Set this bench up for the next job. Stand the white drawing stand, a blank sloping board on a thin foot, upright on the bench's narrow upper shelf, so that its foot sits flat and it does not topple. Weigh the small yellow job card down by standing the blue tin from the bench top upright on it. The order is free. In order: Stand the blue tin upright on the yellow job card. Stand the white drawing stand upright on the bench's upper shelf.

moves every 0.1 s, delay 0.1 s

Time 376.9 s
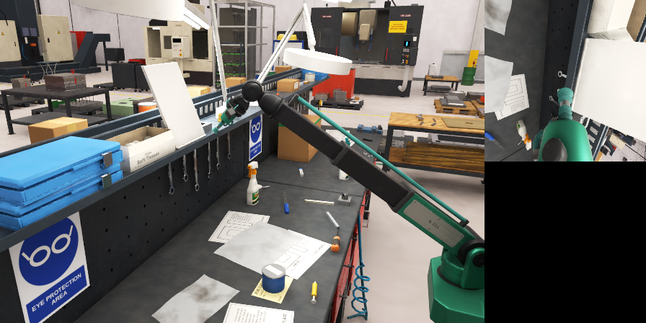C518 R475579567433574504426433491040e528557563

hold
hold
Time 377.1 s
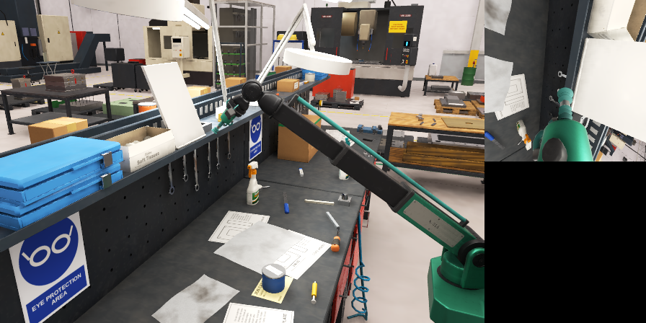C518 R475579566433574504426433491040e528557563

hold
hold
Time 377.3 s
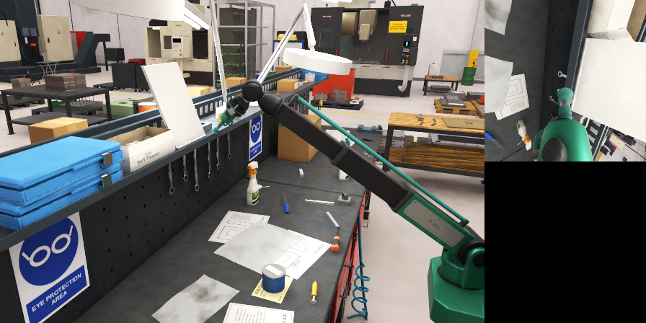C518 R475579566433574504426433491040e528557563

hold
hold
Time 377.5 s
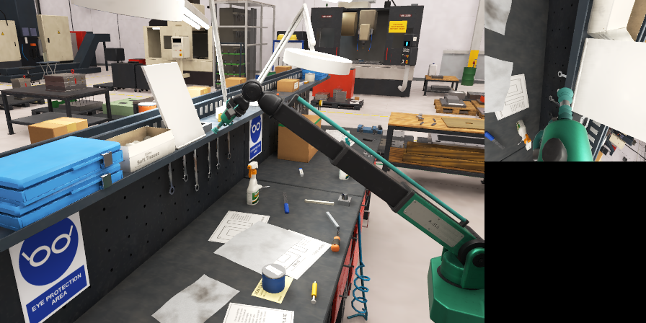C518 R475579566433574504426433491040e528557563

done
